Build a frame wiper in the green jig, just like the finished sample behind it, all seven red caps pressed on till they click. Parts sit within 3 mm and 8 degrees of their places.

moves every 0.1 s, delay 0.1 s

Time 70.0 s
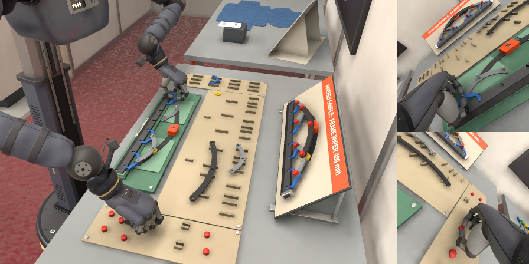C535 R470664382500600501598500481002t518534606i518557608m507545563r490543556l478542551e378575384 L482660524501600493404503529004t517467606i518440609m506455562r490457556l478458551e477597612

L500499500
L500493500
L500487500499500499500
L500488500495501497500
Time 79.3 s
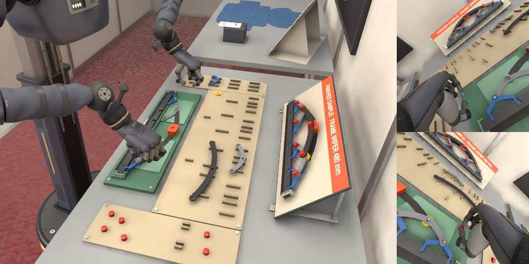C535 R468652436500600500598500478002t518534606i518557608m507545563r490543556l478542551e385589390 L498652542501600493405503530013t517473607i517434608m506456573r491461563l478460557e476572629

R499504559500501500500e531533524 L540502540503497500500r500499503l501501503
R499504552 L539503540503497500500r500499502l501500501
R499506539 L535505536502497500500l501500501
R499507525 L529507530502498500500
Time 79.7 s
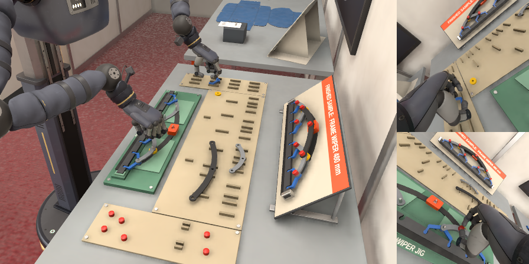C535 R468653458500600500597500477002t518534606i518557608m507545563r490543556l478542551e395600398 L513653557501600497404501526013t517473607i517434608m506457574r490460566l479461559e473563633

R499505512 L521507521502499500500
L513507513501499500500l500501500
R500501499 L506505506
hold
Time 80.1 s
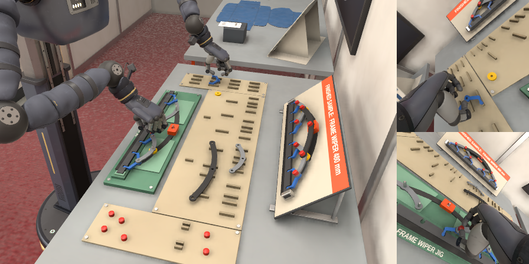C535 R467655465500600500597500477002t518534606i518557608m507545563r490543556l478542551e397604403 L523656568500600500403500524013t517473607i517433608m506457574r490460566l479460559e472561634

hold
hold
hold
R500501499 L499505500
R501503499500501501500 L499511500
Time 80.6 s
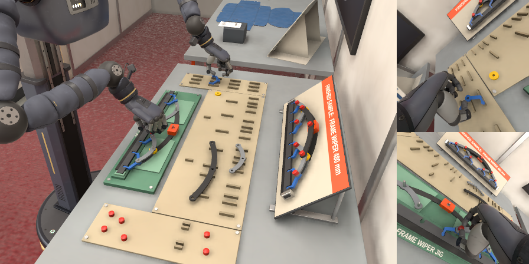C535 R467655464500600500597500477002t518534606i518557608m507545563r490543556l478542551e397604403 L523657568500600500403500524013t517473607i517433608m506457574r490460566l479461559e472561634

R500505500 L500513500
R500506500 L500510500t500495499i500504500
R500506500 L500506500i500505500
R500506500 L500503500
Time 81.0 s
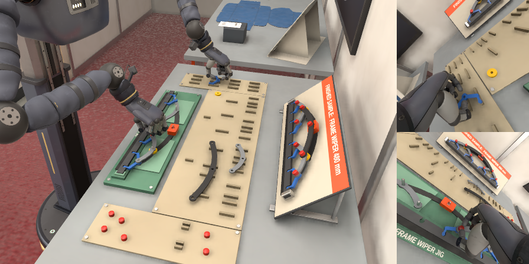C535 R467658464499600500597501476002t518534606i518557608m507545563r490543556l478542551e397605403 L523662568500600500403500524010t517471607i517435608m506457574r490460566l479461559e473564632

R499506500 Lt500498500i500505500
R499508500 L500501500i500505500
Lt500498500i500505500
Li500501500
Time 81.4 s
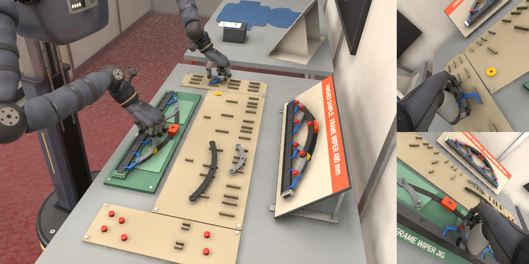C535 R467658464500600500597500476002t517534605i518557608m507545563r490543556l478542551e397605403 L523662568500600500403500524005t517468606i518440608m506457574r490460566l479461559e473564632

R500501500 Lt500499499i500502498
R500497500 Lt501498498i501504497m500500498r500500498l500499498
R500496500 Li501504498m500500497r500500497
Lm500500497l501500497
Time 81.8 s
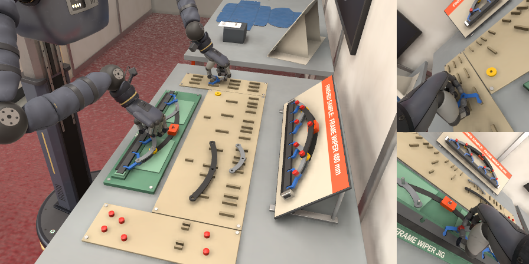C535 R467658464499600500597501476002t518534606i518557608m507545563r490543556l478542551e397605403 L523662568500600500403500524004t517468606i518441608m506457574r490460566l479461559e473564632

Lt500497499m500500497r500500497l500500498
Li501505498m500500497r500500497l500500498
Lt500495498i501507497m500500497l500500498
R500500500t501504498i501495498 L500499500m500500497r500500497l501499498
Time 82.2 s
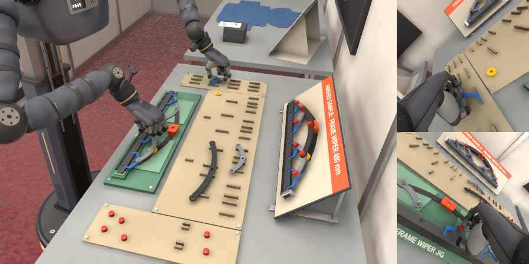C535 R467657464499600500597501476002t518534606i518557608m507545563r490543556l478542551e397605403 L523662568500600500403500524004t518467606i519440608m506457569r490460562l479460556e473564632

R500502500t500501499i500499499 L500494500
R500503500t500499500i500501500 L498487497i501507497m500500497r500499497l500499498
Rt500497501i500503500 L489482484
R499498500t500496500i500504500e502497498 L480481469
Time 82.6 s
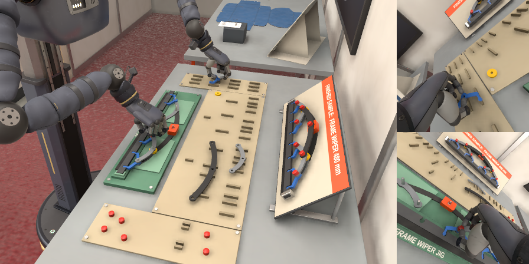C535 R467658464499600500597501476002t518534606i518557608m507545563r490543556l478542551e397605403 L523660568500600500403500524004t518467607i518441608m506456566r490460559l479459554e473563633

R499494500t500495500i499506500m500500501 L473485458t500494497m500499498r499499498l500499498e511513490
R502489495t500497500i499506500m500499505r500499502l500499501 L468491453500501500500
R509487479500502500500t500499500m500500506r500498506l500498503 L467494451
R515487462500505500500m500500506r500498505l500498505 L466496451m500499499r500498499
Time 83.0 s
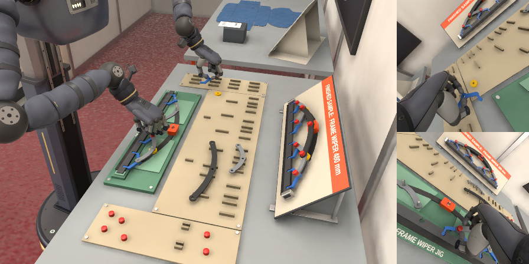C535 R467656464499600500597501476010t518529606i518563608m507544565r490543556l478542551e398604402 L512653551501600499403501524004t518467607i518441608m506456563r490459556l478458551e477568629

R519491450500507500500m499500506 L466498451500501500500
R521495443500507500500r500498503l501498503e491477481 L466499450e515542460
R522498440500507500500m500499503r500499503l501499503e493478483 L467500450
R523499440500508499500m500500502r500499503l501499503e494481487 L468500451500501500500
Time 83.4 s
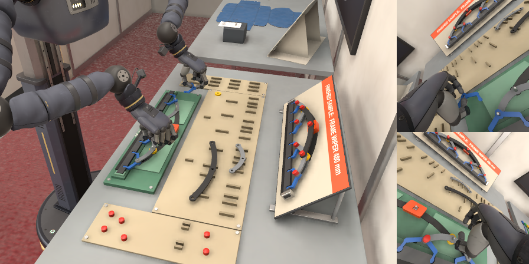C535 R475652444499600500595501467011t518529607i517566608m506544572r490540562l478540556e395595395 L497652529500600499403501525005t518467607i518441608m506455563r490457556l478458551e483586615

R522500441500508499500 L466502451
R522500442500508500500r500500502l500500502 L467503452
R521502442500508500500r500501501 L470505457500501500500e495531448
R522503441499508499500r500501501 L475506464e495522456
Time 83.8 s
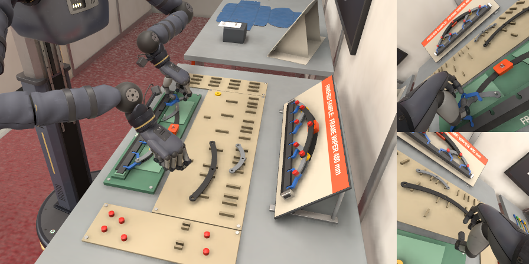C535 R486652418499600501590501456011t518529606i517566608m506544574r490539565l479539559e393588390 L483653508500600499403501526005t518467607i518441608m506455563r490457556l478458551e484604592

R523504441499507499500 L483507474
R523504442500507500500 L489506484
R522505443499508500500 L495504493
R522506445499508499500
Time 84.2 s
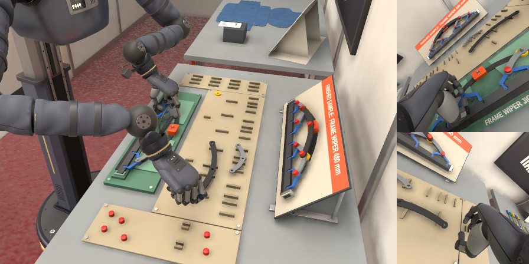C535 R496653392499600501584501447011t518529606i517566608m506544574r490540566l478539560e398586390 L475655496501600499404501527005t518468607i518441608m506455563r490457556l478458551e482612578

R520508449499507499500e525498506
R517510456499506500500
R512510468499504500500
R507509482
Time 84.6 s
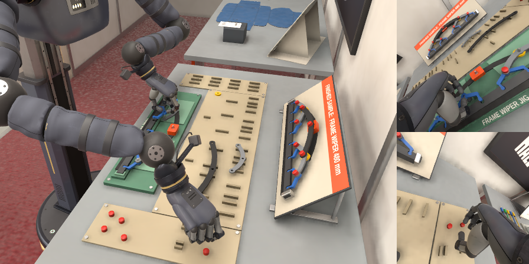C535 R505657369500600501578501438011t518529606i517566608m506544574r490540566l478539560e409586393 L475656495501600499404501527005t518468607i518441608m506455563r490457556l478458551e482612577

R503505492499501499500
hold
hold
hold
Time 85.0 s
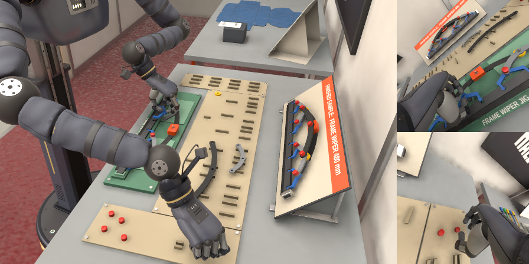C535 R507659364500600500577500436011t518529606i517566608m506544574r490540566l478539560e412586395 L475656495501600499404501527005t518468607i518441608m506455563r490457556l478458551e482612577

hold
hold
R500501500 L500500500500501500500
R500505500 L500501500500504501500
R500510501 L500501500499506502500t499494496
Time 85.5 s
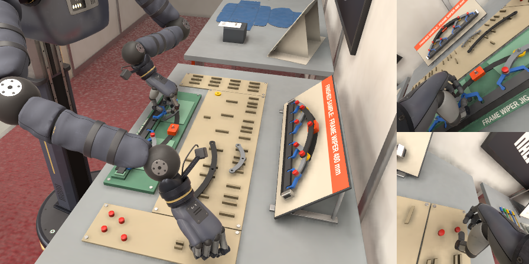C535 R507659364500600500577500436011t518529606i517566608m506544574r490540566l478539560e412587395 L475656495501600499404501527005t518468607i518441608m506455563r490457556l478458551e482612577

R500512501 L500501501499504502500
R501510501t500504500i501495500 L500502501
R500506500t500505500 L500504500
R499503500i501494500 L500506500
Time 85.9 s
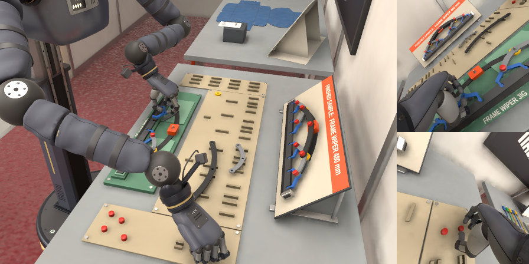C535 R507664364500600500577500436010t518529606i518565608m506544574r490540566l478539560e414588397 L475656495498600498406499533004t518467607i518441609m506455563r490457556l478458551e483611580

Ri500494500 L500506500
R500501500i500494500 L500506500
Rt500497500i500499499 L500506500
Rt500500498i500498497m500500499r500500499l501500499 L500506500
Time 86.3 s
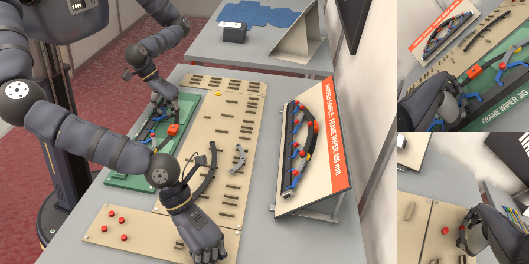C535 R507665364500600500577500436003t518533607i518558609m506544574r490540566l478539560e414589397 L475659495498600498406499533004t517467606i518441609m506455563r490457556l478458551e482611580

R500500500t501504497i501496496m500500497r500500497l501500497 L500504500
Rt501506497 Lt500496498i502508495
Ri501495498m500500497r500500497l501500497
Rm500500497r500500497l501500497
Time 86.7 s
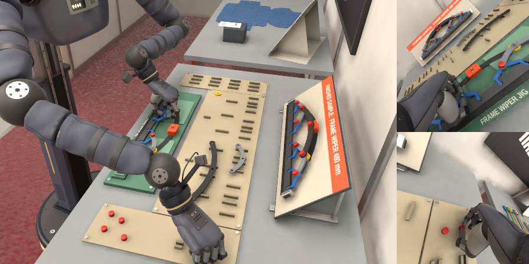C535 R507665364500600500577500436002t518533605i519558607m506544572r490540563l479539557e414589397 L475660495498600498406499533004t517466605i518440609m506455563r490457556l478458551e482611580

Ri501494498m500500497
Rt500504498m500500497r500500497l500500498 L500497500
Rm500500497r500500497l500500498 L500493500
L500494500500498500500
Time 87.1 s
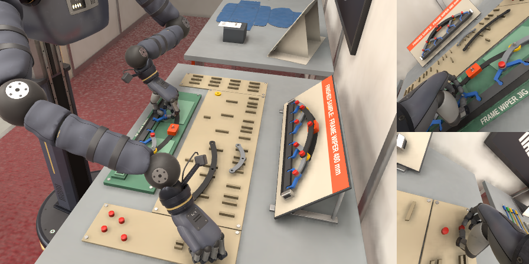C535 R507665364500600500577500436002t518534606i518558608m506544568r491540560l480539555e414589397 L475660495498600498406499533004t517466606i519440609m506455563r490457556l478458551e482611580

Rm500500497r499501498l500501498 L499497500500497500500
L499500500500497500500
L500502499
Rm500501498r500501499l500501499 L500503499e502498499
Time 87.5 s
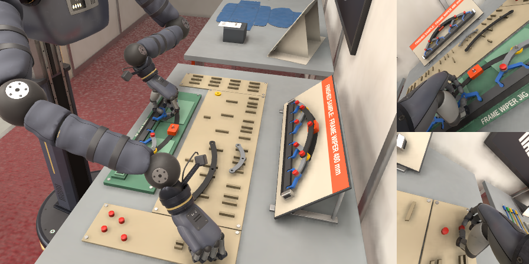C535 R507664364500600500577500436002t518534606i518558608m506544565r490540558l479540552e414589397 L475658495498600498404499530004t517467606i519440609m506455563r490457556l478458551e481612579

L500503500
L500504500
Rr500501499l500501499 L500505500
L500504500
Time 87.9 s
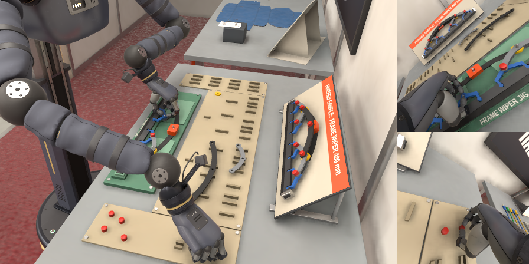C535 R507664364500600500577500436002t518534606i518558608m506545563r490541557l478541551e414589397 L475660495498600498404499529004t517466606i519440609m506455563r490457556l478458551e482612579

Lt500497499i501509495
hold
hold
L500496501
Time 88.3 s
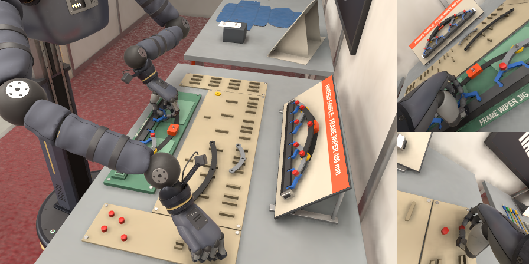C535 R507664364500600500577500436002t518534606i518558608m506545563r490542556l478542551e414589397 L475660495498600498404499529004t517467606i518440608m506455563r490457556l478458551e481612579

L500489501500500499500
L500489500498501493500
L499492500497501488500
L498496501497501489500
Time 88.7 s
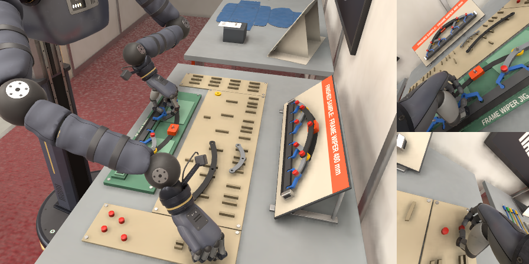C535 R507664364500600500577500436002t518534606i518558608m506545563r490542556l478542551e414589397 L475657495503600497405503530005t517468607i518441608m506455563r490457556l478458551e482612579

L498498500497501492500
L499499500498500495500
L500500500
hold
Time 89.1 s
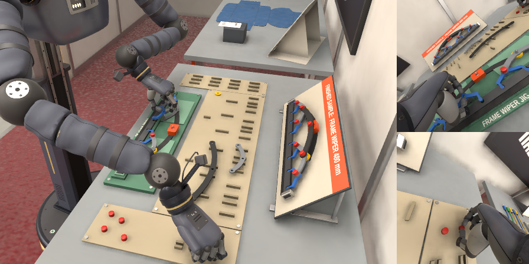C535 R507664364500600500577500436002t518534606i518558608m506545563r490542556l478542551e414589397 L475655495515599493406517530005t517468607i518441608m506455563r490457556l478458551e480613579

hold
hold
L501500500501501505500e505495501
L501500500502502510500
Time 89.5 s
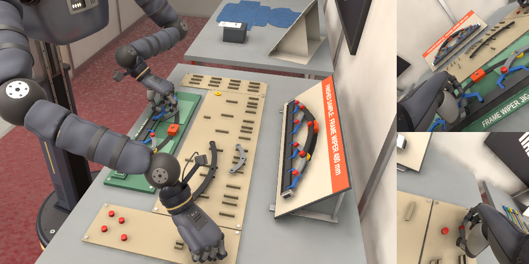C535 R507664364500600500577500436002t518534606i518558608m506545563r490542556l478542551e414589397 L475656495515599493406516530005t517468607i518441608m506455563r490457556l478458551e480613579

L502500499501502512500
L502501499501502511500
L501501499501501507500
L500502500
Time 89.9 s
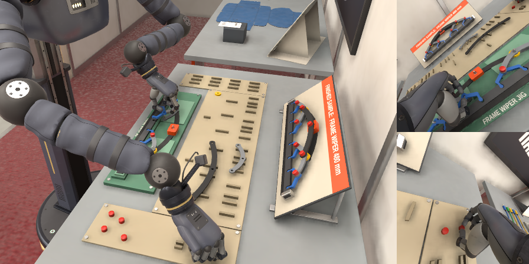C535 R507664364500600500577500436002t518534606i518558608m506545563r490542556l478542551e414589397 L475656495499600495406500533005t517468607i518441608m506455563r490457556l478458551e483610581

L500504500
L500506500t500495497i501507496
L500505500
L501503501
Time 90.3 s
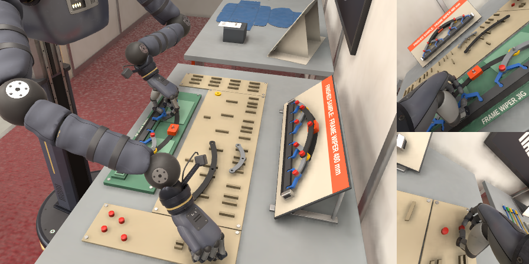C535 R507664364500600500577500436002t518534606i518558608m506545563r490542556l478542551e414589397 L475658495498600495406499533005t517468607i518441608m506455563r490457556l478458551e482610581

L501503501
L500504500
L500505500
L500506500
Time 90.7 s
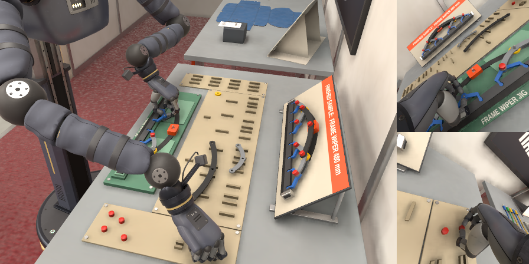C535 R507664364500600500577500436002t518534606i518558608m506545563r490542556l478542551e414589397 L475659495498600495406499533005t517468607i518441608m506455563r490457556l478458551e482610582

hold
hold
R500495500 Lt500496498i501505498
R499488502 L500500500t500499499i500502499
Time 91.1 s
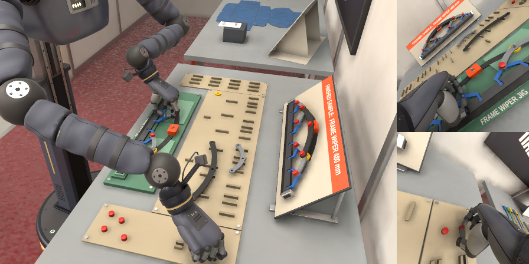C535 R507664365500600500577500436002t518534606i518558608m506545563r490542556l478542551e414588397 L475660495497600495406499533005t517467607i518441608m506455563r490457556l478458551e482611582

R492480513500499500500 Lt500501500i500499500
R482478527500498501500 L500498500t500503501i500498500
R474482539500497501500 L500491500t500504500i500496500
R470487546501497500500e465494487 L502484503t500502500m500501502r500501502l500501501e507494501
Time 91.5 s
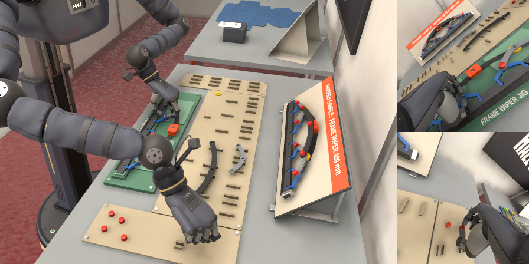C535 R502656372500600499578500438002t518534606i518558608m506545563r490542556l478542551e406586393 L475660495497600495406499533007t517469607i518440608m506455563r490457556l478458551e482611582

R468492549501496500500 L515483516500496500500t500508500i499490499m500502506r500502504l500502504e510487514
R468495549501496501500 L530486531501491500500t500506501m500502507r500503505l501503504e509482528
R469496550501496501500 L539491541501488499500t500505500m500501507r500501506l501501505e506478538
R469497551500496501500 L543496545501487499500t500501499m500500506e503474541
